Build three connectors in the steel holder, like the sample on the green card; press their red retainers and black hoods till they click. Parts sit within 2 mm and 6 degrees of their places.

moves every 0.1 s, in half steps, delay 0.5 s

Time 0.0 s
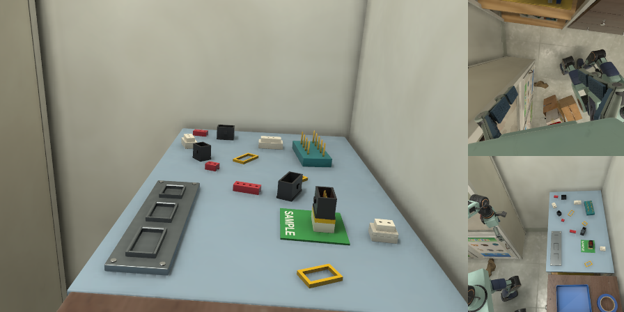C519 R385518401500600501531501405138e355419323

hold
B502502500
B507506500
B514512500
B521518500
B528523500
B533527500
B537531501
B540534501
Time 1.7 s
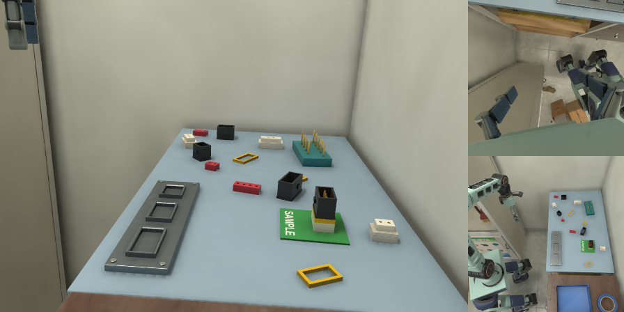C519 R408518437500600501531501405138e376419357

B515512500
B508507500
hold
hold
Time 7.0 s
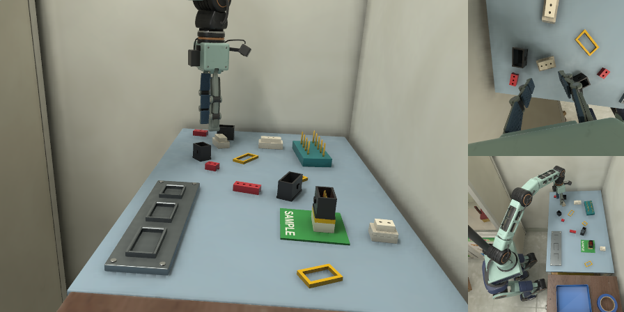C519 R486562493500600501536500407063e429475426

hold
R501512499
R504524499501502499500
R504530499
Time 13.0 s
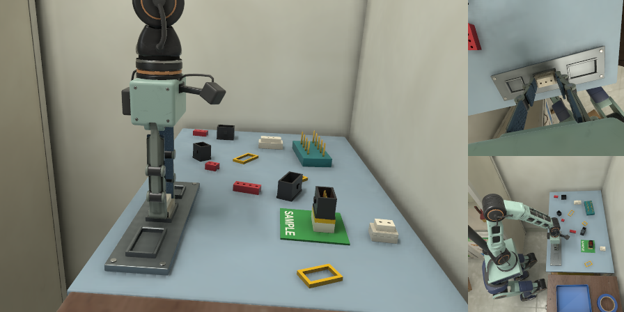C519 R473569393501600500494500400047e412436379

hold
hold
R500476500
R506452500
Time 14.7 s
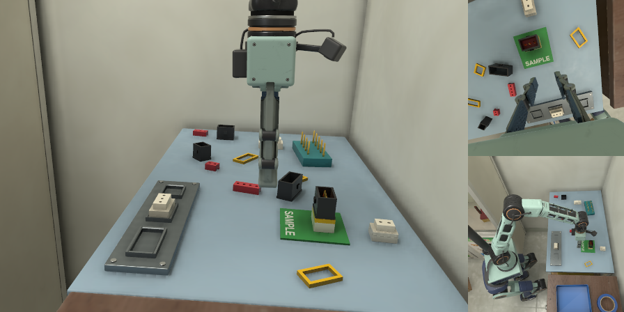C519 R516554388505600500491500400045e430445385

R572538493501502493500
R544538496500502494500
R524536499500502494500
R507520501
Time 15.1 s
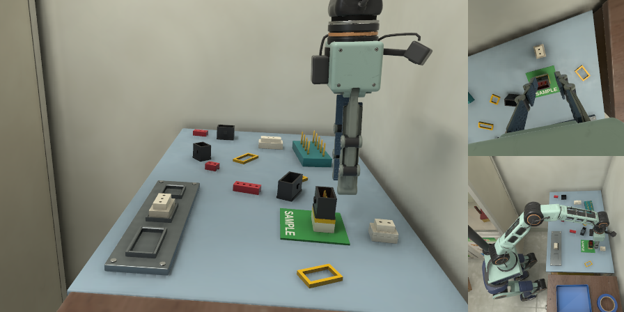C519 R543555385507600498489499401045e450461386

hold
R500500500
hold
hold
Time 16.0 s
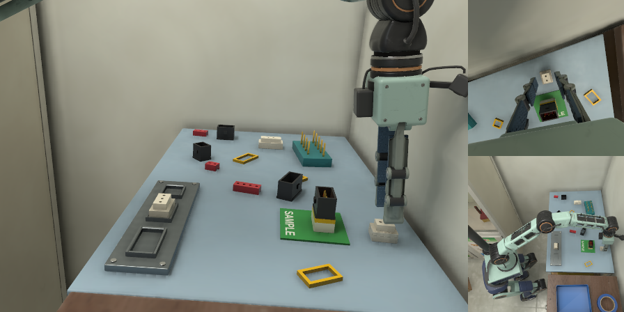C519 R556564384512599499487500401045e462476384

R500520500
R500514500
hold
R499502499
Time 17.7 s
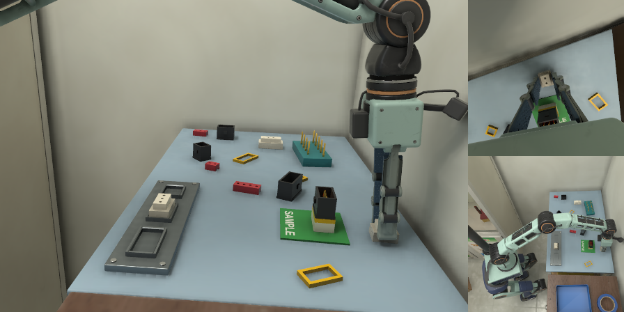C519 R556571384511599498487500401030e463479384

R395474537501444501500
R384498540499442501500e414420504
R384498540499442501500
R383500541500442503500
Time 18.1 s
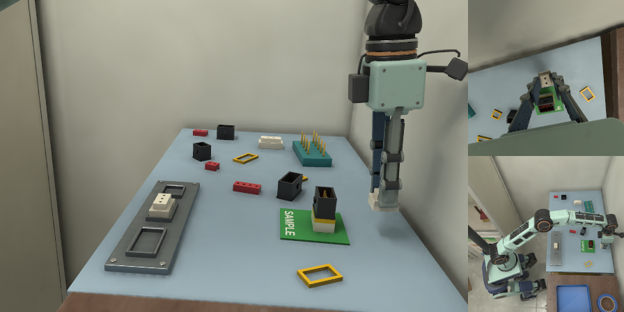C519 R553556385512599499498500400030e460472383

R384500540499444504500
R384500540499442504500
R384500540500442503500
R386500538500442503500
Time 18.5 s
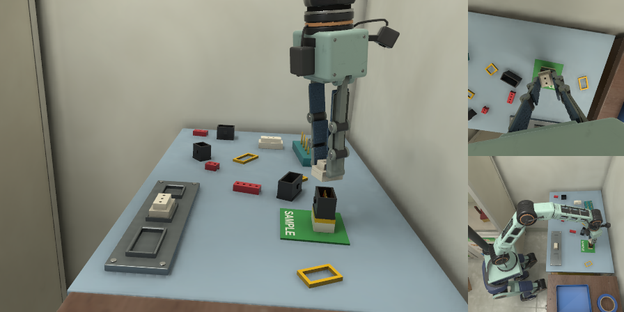C519 R531551393512599504540499408030e443454383

R387502540500444503500
R387508540500444503500
R397518536500444503500
R431542524500450503500
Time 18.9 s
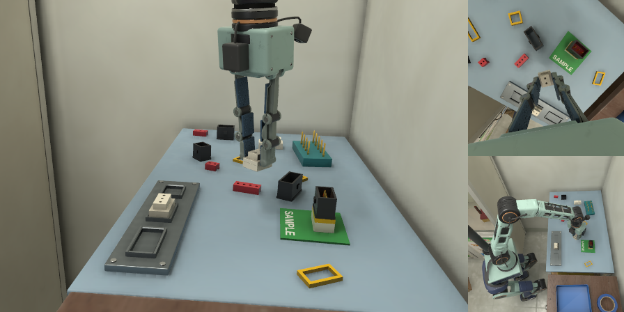C519 R506551402508599508575499434030e426442379

R468560513501460501500
R492560503501478501500
R500542500
R500520500
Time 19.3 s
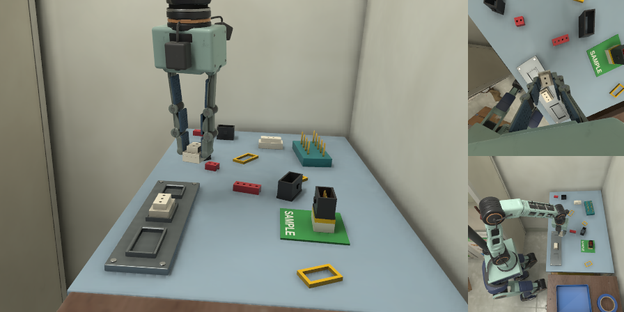C519 R481552410505599510596499471030e411435374

R500506500
hold
hold
R500504500
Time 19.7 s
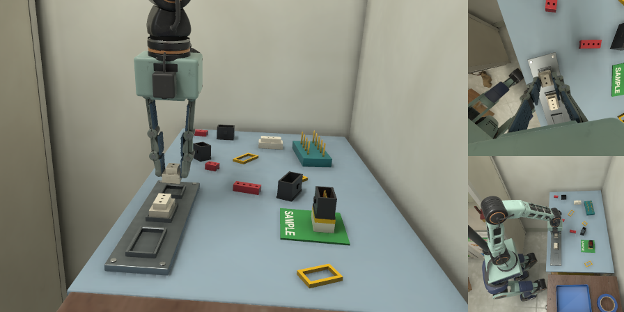C519 R474563412501599511600499495030e413436375

R500510500
R499514501
R500512500
R500512500
R500510500
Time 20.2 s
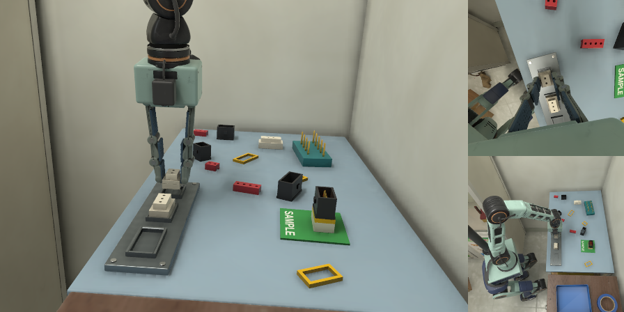C519 R474565412501599511600499495030e414437376

R500506500
R500502500
hold
hold
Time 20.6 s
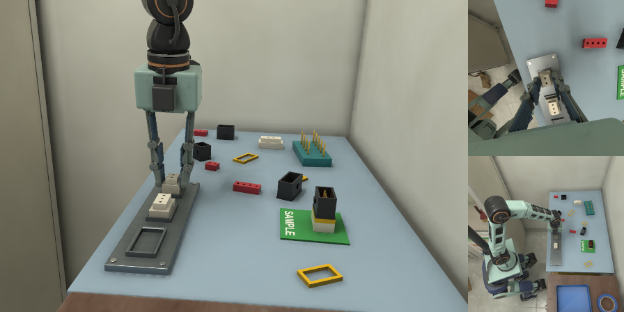C519 R474567412501599511600499495030e416437377

R500502500500500500511
hold
hold
hold
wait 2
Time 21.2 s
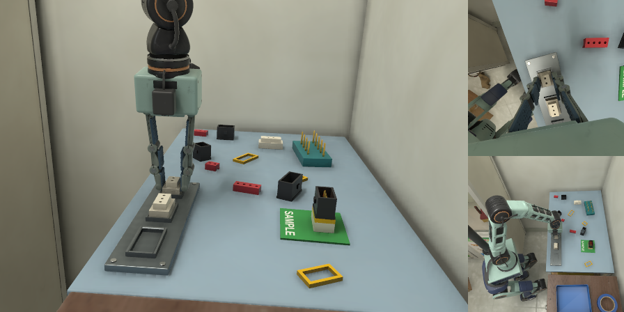C519 R474569412501599511600499495030e416438377

R500476500
R504454507501500499534
R521450535504500499500
R541464566507500501500
R554480585507500501500
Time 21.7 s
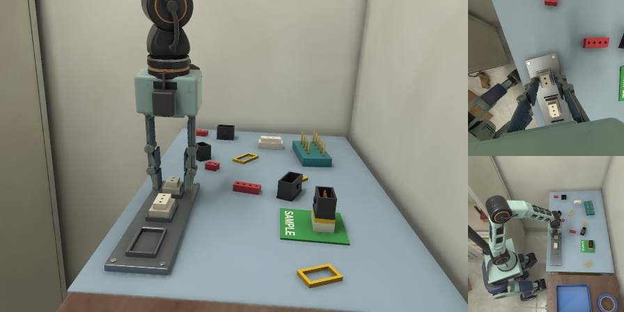C519 R474569412501599511600499495041e417438377

R558490592508500500500
R560496593510500499500
R561500595510500499500
R560500596510502499500
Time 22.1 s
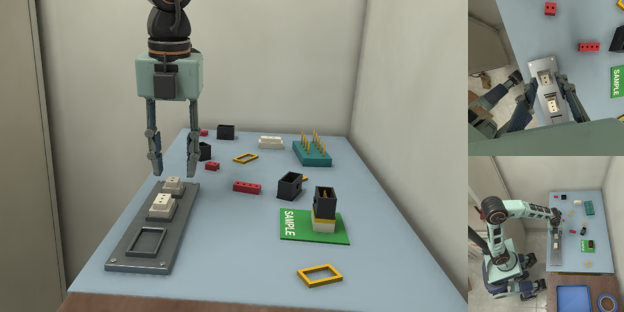C519 R476561415503599512600498495050e413436376

R560502596510502499500e544542547
R560500596511500497500
R561500595511500497500
R562500596511500497500
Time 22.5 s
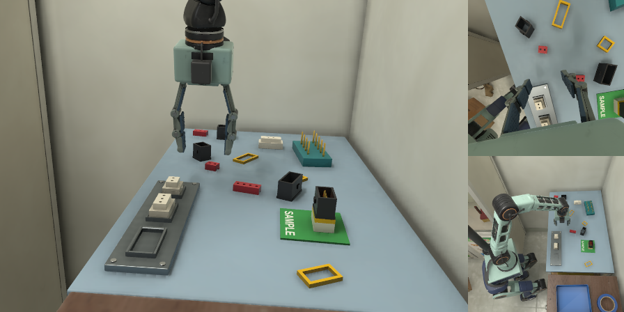C519 R488558435501598518600499495075e424442383

R561502597510500499500
R560502596510500499500
R560504593511502497500
R553512583511502497500
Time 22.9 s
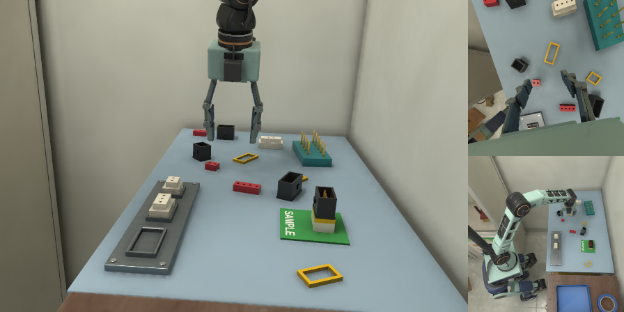C519 R501558455501597524600500494075e434452394

R543518571511500497500
R531522548508500497500
R518522527508502497500
R509514511
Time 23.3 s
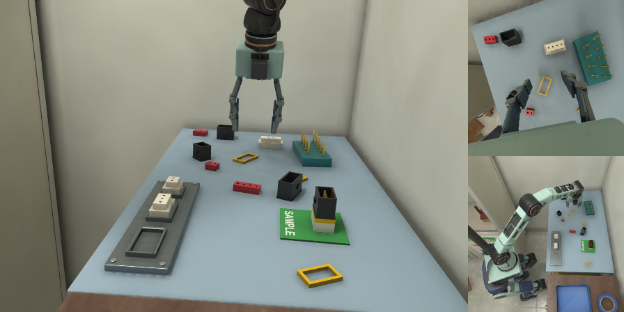C519 R513558476501595530600500494075e445467404

R504506501501500499500
hold
hold
R500512500
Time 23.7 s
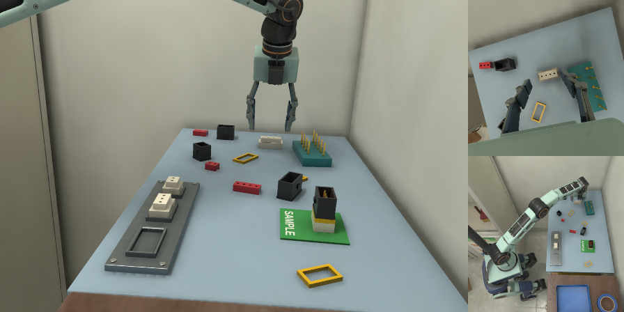C519 R523562491502593536600500494075e453484411

R499524499
R499530499
R500524500
R500518500
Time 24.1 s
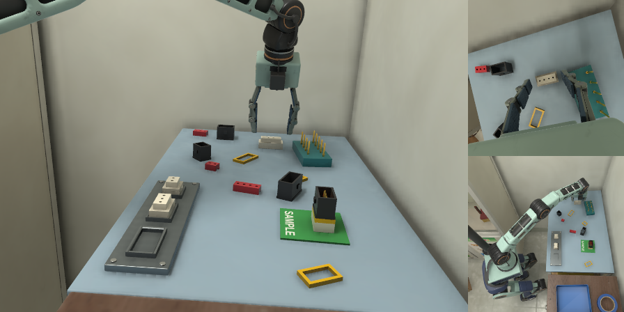C519 R524564492503592538600499494075e453486412

R500514500
hold
hold
hold
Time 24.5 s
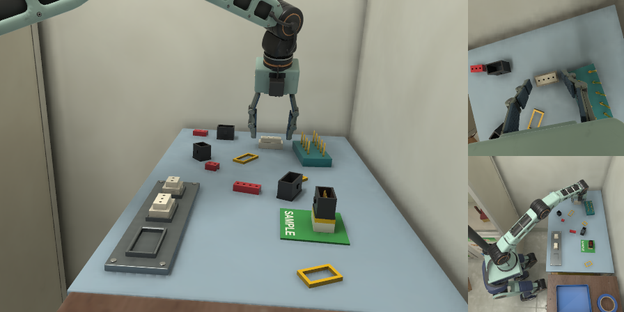C519 R524568492503592538600499494075e454486412

R500500500500498500460
R500500500500498500460
R500500500500500500460
R500500500500502500460
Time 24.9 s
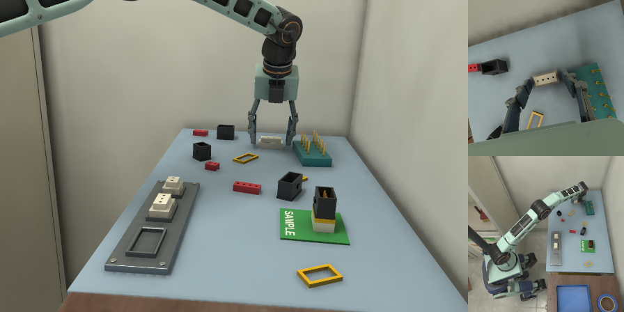C519 R524571492503592538600499494075e454487412

R500500500500500500490
R500500500500500500490
R500500500500500500490
hold
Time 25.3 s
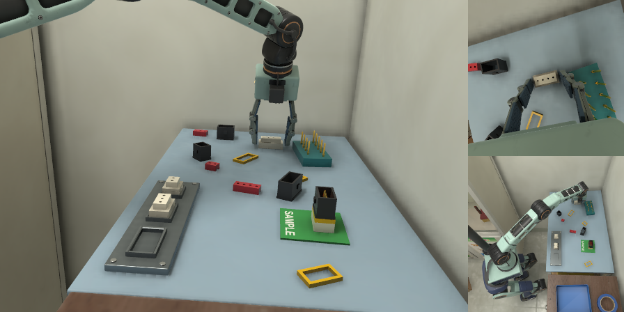C519 R524571492503592538600499494062e454488412

hold
hold
hold
R499480499500492500500
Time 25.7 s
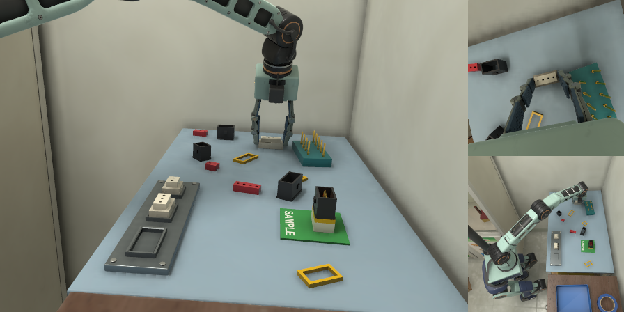C519 R524571492503592538600499494059e454487412

R497458492500482500500
R487442470500474500500
R476440445500468500500
R466452418501466501500
R459474403500466503500
R453488391499464501500
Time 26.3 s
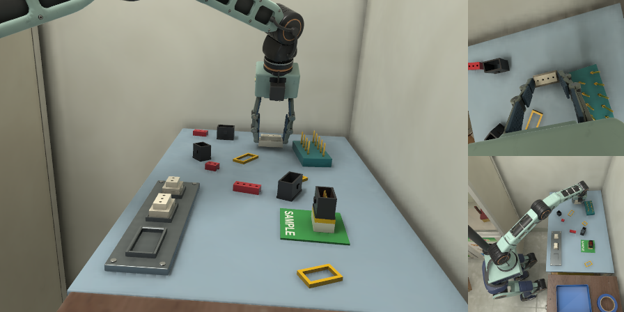C519 R523568492502592538600499498059e454487411

R453496391497464503500e483444441
R453500391497464503500
R454500393497466503500
R453500388499466501500
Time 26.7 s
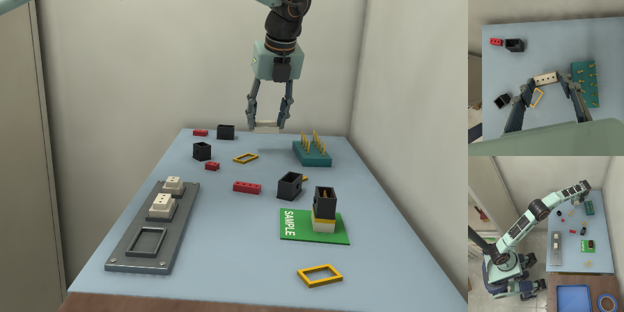C519 R518557478493592538598498521059e454476403

R453500388500466503500
R454500393500466503500
R456502391499464501500
R454500390499464501500
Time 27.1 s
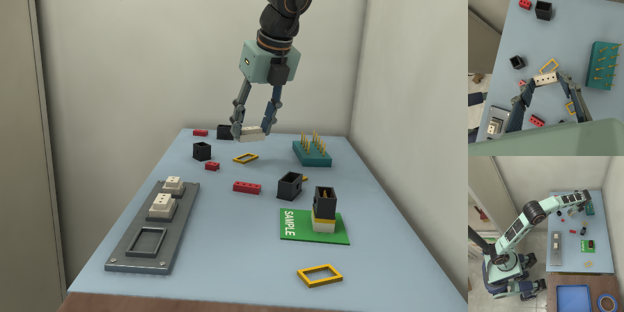C519 R508556455484593534589498546059e450462389

R454500387497464503500
R454500390499466501500
R454500390499466501500
R454500390499466501500
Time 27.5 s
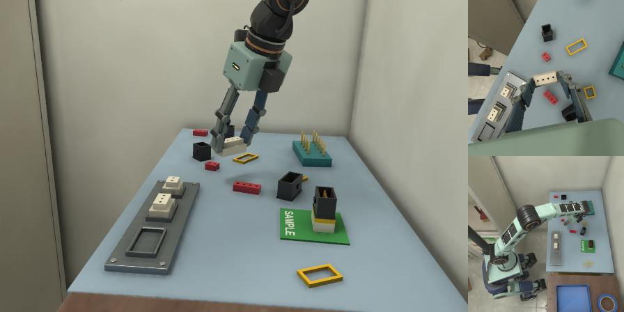C519 R498556432476593530575498567059e445454376

R456502391499464501500
R456504391499464501500
R457508393497466500500
R463518407497466500500
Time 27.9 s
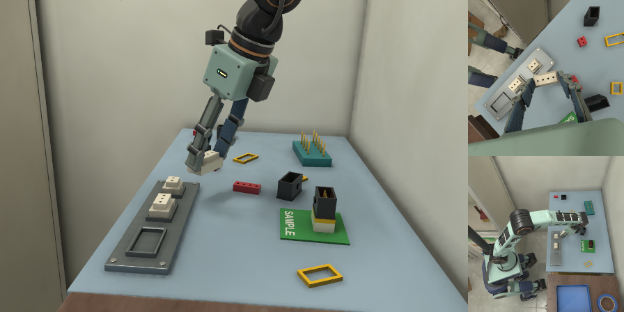C519 R488557408470593522555498584059e439448366

R472528427499466501500
R484532456499472501500e508506500
R491532477499478501500
R497520492499486499500
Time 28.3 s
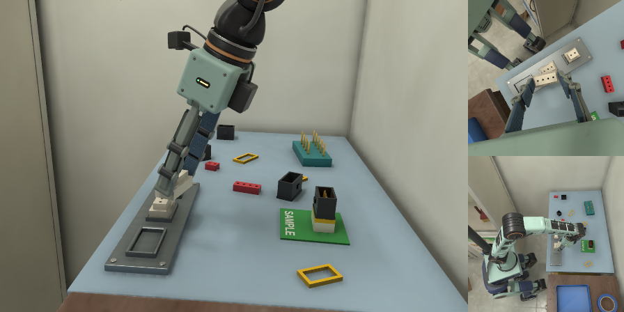C519 R479557384465593513531498595059e433444359

hold
hold
hold
R500506500
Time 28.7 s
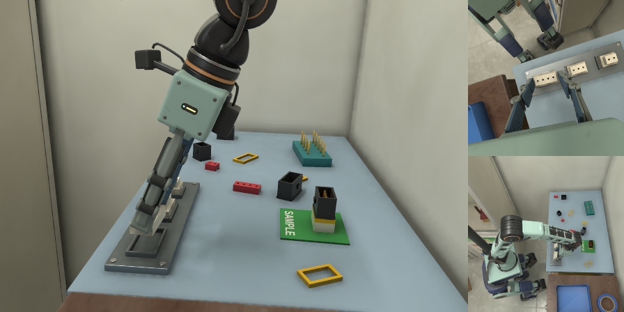C519 R474563371463593505509499600059e431443356

R500512500
R500512500
R500512500
R500512500
